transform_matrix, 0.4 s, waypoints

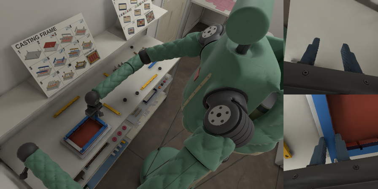R 682 -35 879, -1 0 -100, 43 90 0, 19. L 844 360 935, 0 0 -100, 96 -28 0, 46. Base. Camera 389 625 2027, 1 -63 -78, -98 -15 12
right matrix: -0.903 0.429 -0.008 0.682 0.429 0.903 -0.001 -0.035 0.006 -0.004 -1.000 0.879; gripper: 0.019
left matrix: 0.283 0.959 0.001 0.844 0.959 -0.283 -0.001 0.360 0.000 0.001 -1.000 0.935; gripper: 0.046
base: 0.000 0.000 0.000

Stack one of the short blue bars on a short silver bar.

right matrix: -0.904 0.428 -0.008 0.681 0.428 0.904 -0.001 -0.038 0.006 -0.004 -1.000 0.870; gripper: 0.000
left matrix: 0.283 0.959 0.001 0.844 0.959 -0.283 0.000 0.360 0.000 0.001 -1.000 0.935
